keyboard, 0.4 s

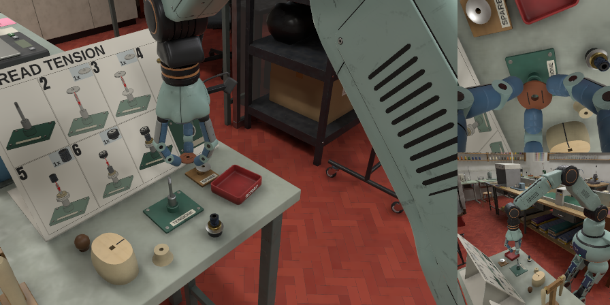R -80 408 571, -1 100 1, 2 1 -100, 26, tips 0 -20 146, 19 11 146, -19 10 146. Base. Camera 527, -1 58 82, 100 1 0

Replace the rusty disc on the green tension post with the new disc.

> d63 f31 w40 e6 x15
